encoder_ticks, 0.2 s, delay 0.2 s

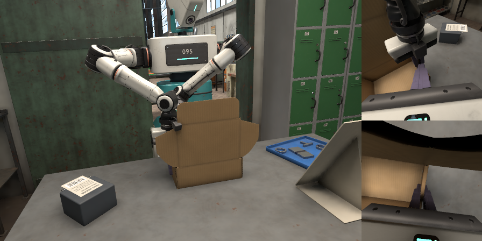R joints 94 29 -123 92 -88 58 -118, 474 -161 34, 1 0 -100, -1 -100 -1, 9. L joints 96 -13 -126 106 -150 69 -58, 426 -151 108, 69 -34 -64, -44 -90 0, 0. Torso joints 393. Base. Camera 1277 -293 460, -94 20 -28, 23 97 -6
3120,2381,648,3096,1051,2712,707,9,3140,1895,618,3254,345,2835,1385,0,393,0,0,2048

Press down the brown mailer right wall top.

3111,2379,647,3088,1050,2706,702,7,3096,1904,616,3241,313,2848,1370,0,395,0,0,2048
